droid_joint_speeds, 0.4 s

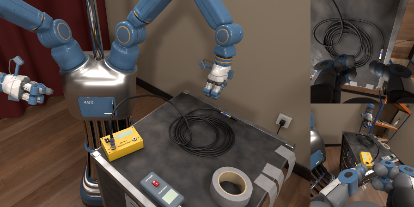R joints 15 32 8 99 44 73 -55, 462 -76 223, -12 92 -37, 92 24 30, 6, tips 0 -1 114, 15 28 95, -15 28 95. L joints 55 16 14 96 -13 52 -77, 369 512 141, 14 -7 -99, -75 64 -15, 24, tips 0 24 108, 16 -22 109, -15 -23 109. Torso joints 230. Camera 1083 259 656, -79 2 -62, 3 100 0

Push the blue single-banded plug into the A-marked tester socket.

[0.00, 0.00, 0.00, 0.00, 0.00, 0.00, 0.00, 0.95, 0.000, 0.000, 0.000, 0.000, 0.000, 0.000, 0.000, 0.000, 0.000, 0.26, -0.04, -0.15, 0.47, -0.18, -1.00, -0.36, 0.79, 0.000, 0.000, 0.000, 0.000, 0.000, 0.000, 0.000, 0.000, 0.000, 0.000]
